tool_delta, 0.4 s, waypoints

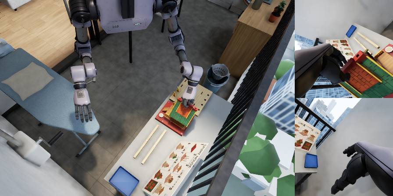R -272 961 480, 0 91 -41, 32 -39 -86, 96, tips 15 -12 123, 26 105 124, 5 106 125, -16 106 122, -40 102 103. L 337 1106 645, 26 94 -22, 58 3 82, 29, tips 14 -25 124, 22 -69 126, 5 -68 125, -11 -41 65, -27 -37 59. Base. Camera 1381, 5 85 52, 100 -6 0

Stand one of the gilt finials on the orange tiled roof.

R500500500t500500500i500500500m500500500r500500500l500500500 L489510445494500470499t500500500i500500500m500500500r500500500l500500500
